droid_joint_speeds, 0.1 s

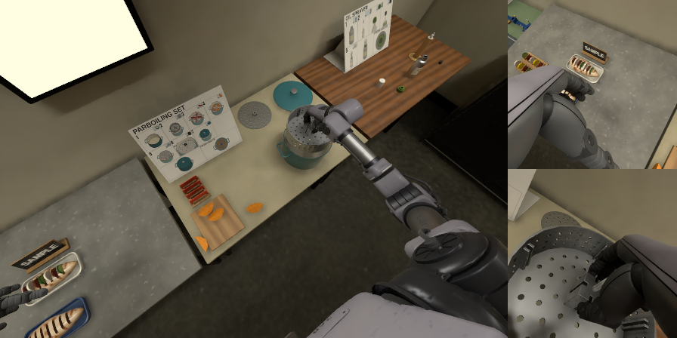R joints 2 41 90 34 -56 12, 495 -532 207, 0 0 -100, 99 -17 0, 30, tips 15 24 124, 22 69 125, 5 69 125, -12 43 55, -28 40 51. L joints -11 99 134 73 -66 118, 426 384 445, 3 -51 -86, -47 -77 44, 96, tips 15 12 123, 26 -105 124, 5 -106 125, -16 -106 122, -40 -102 103. Torso joints 693. Base. Head -35 66. Camera 208 -35 933, 33 -23 -91, -57 -82 0

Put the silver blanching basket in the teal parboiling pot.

[0.09, -0.17, -0.37, -0.02, 0.22, -0.26, 0.84, 0.000, 0.000, 0.000, 0.000, 0.000, 0.000, 0.000, 0.000, 0.000, 0.000, 0.000, 0.000, 0.000, 0.000, 0.000, -0.03, 0.05, 0.00, 0.00, 0.06, 0.03, 0.00, 0.000, 0.000, 0.000, 0.000, 0.000, 0.000, 0.000, 0.000, 0.000, 0.000, 0.000, 0.000, 0.000, 0.000, 0.000, 0.001, 0.000, 0.000, 0.00, 0.00, 0.00]
